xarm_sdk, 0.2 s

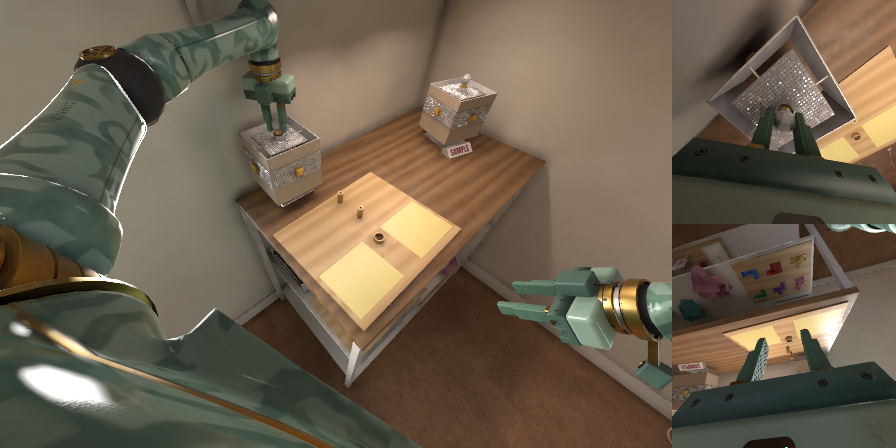R 424 -145 167, 18 55 -81, -94 33 1, 46. L 573 475 239, 0 1 -100, 30 -95 -1, 26. Base. Camera 125 38 572, 55 32 -77, 50 -87 0
right.set_servo_cartesian([423.8, -145.2, 167.2, 179.4, 35.5, -109.5])
right.set_gripper_position(354)
left.set_servo_cartesian([572.8, 475.4, 238.5, -179.2, -0.3, 17.3])
left.set_gripper_position(203)
base.move(0.0, 0.0, 0.0)

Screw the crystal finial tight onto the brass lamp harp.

right.set_servo_cartesian([423.7, -145.2, 167.1, 179.4, 35.5, -109.5])
left.set_servo_cartesian([572.4, 474.9, 238.0, -179.5, 0.2, -11.7])
left.set_gripper_position(0)
base.move(0.0, 0.1, 0.0)
